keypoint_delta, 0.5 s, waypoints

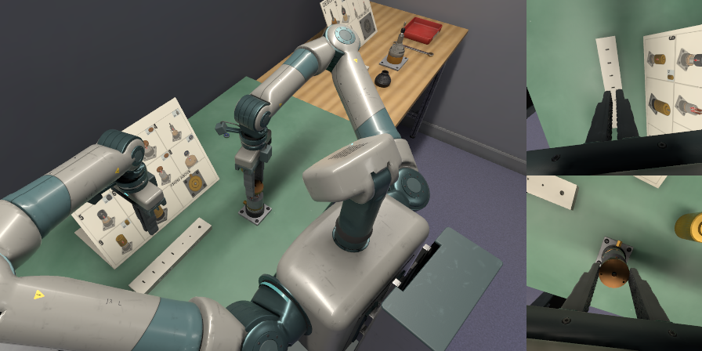R -18 814 695, 1 100 0, 40 0 92, 49. L -268 765 518, 0 100 0, -81 0 59, 7. Camera 1802, 1 74 67, 100 -1 0

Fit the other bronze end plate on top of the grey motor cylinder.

R500512500504500509496500491 L500500500496500502503500497
